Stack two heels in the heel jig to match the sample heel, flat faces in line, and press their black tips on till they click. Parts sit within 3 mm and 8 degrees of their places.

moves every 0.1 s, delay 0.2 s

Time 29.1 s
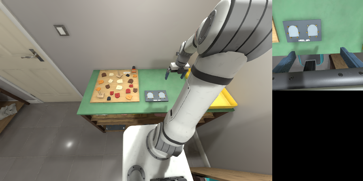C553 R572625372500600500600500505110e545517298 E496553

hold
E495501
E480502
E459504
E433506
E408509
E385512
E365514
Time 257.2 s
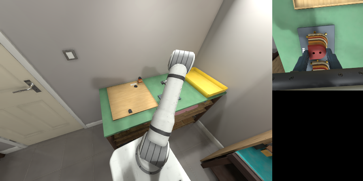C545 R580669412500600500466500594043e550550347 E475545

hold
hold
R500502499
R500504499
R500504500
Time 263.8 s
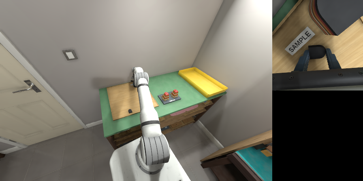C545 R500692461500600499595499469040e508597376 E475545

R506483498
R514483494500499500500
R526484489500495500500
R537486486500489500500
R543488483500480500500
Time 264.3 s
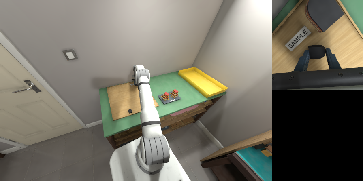C545 R505685459500600500596500471040e510591374 E475545

R544489482500472500500
R543489483500468500500
R543489483499467500500
R543490483499467499500
R543490483500468499500
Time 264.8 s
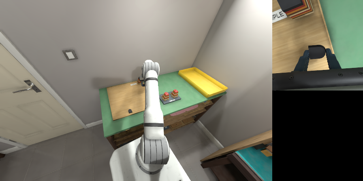C545 R527679450500600500599500516040e522576370 E475545

R543489483500468500500
R544489483500467500500
R543490483500467499500
R543489484500467499500
R543489483499467500500
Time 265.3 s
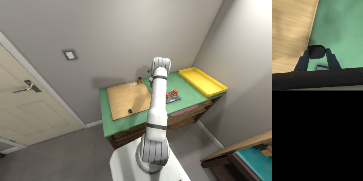C545 R550673441500600500572500569040e534566364 E475545

R543490483499467500500
R543490483500467500500
R543489483500467499500
R543489483500468499500
R543491483500469500500
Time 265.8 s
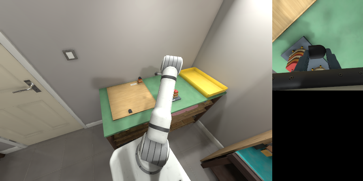C545 R573668432500600500519500598040e545561358 E475545

R542493484500472500500
R541495484500478500500
R535498486500487500500
R527501489500494500500
R518503493500497499500
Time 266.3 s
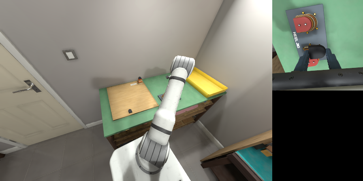C545 R595664423500600500470500596040e556559352 E475545

R512503496
R506502498
hold
hold
hold
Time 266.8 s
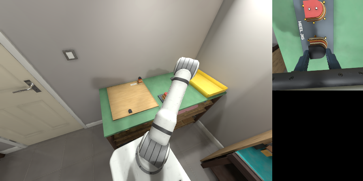C545 R603665420500600500467500594040e561561350 E475545

R503500501
R506500502
R508502502
R509503503
R507505502
R505507502
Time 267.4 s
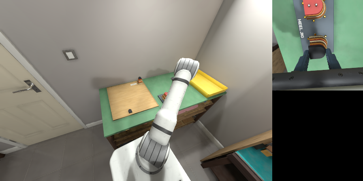C545 R605665420500600500467500594040e562562351 E475545

R502507501
R500506500
R500505500
R500505500
R500505500
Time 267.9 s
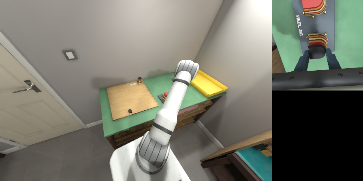C545 R607669421500600500467500594040e564565352 E475545

R500504500
R500502500
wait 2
R500506500
R500509500
R500512500
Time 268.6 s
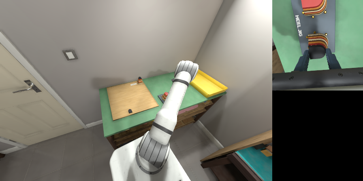C545 R607670421500600500467500594040e564566352 E475545

R500514500
R500514499
hold
R500510499
R500506499
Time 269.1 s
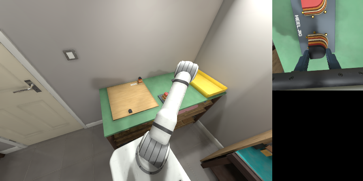C545 R608671422501600501467499594040e565567353 E475545

R500503499
R500500499
R500498499
R500497499
R500496500
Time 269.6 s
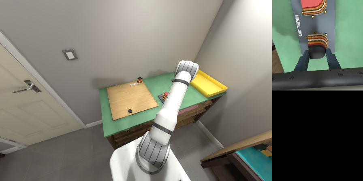C545 R607670421501600501467500594040e564566352 E475545

hold
hold
hold
R500501500
R500502500
R500502500
